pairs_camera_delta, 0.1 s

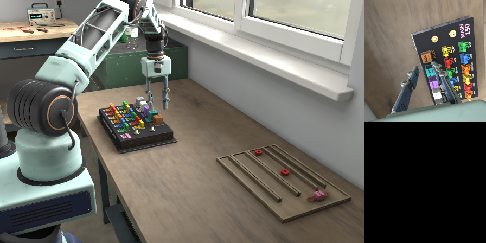R -91 -63 1431, 2 91 41, -91 18 -36, 43. Base. Camera 645, 0 -91 -41

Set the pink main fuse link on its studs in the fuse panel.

position x=+39 y=+14 z=-35 rotation rx=+0.1 ry=+5.7 rz=+2.5 grip=-10 | base forward=+0 left=+0 turn_left=+0.0
